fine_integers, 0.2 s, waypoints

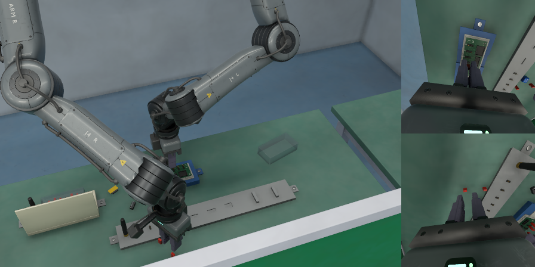R 456 -63 63, 0 0 -100, -86 -51 0, 21. L 208 1 65, 0 0 -100, 100 1 0, 9. Base. Camera 999 -158 969, -68 22 -70, 31 95 -1
45592,-6291,6258,27321,-15463,-64,2088,20833,112,6511,-22115,-22313,17,927,0,0,0

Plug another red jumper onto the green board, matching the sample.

46186,-6067,4858,27324,-15489,34,2088,20804,21,6211,-22098,-22335,72,837,-6,6,0
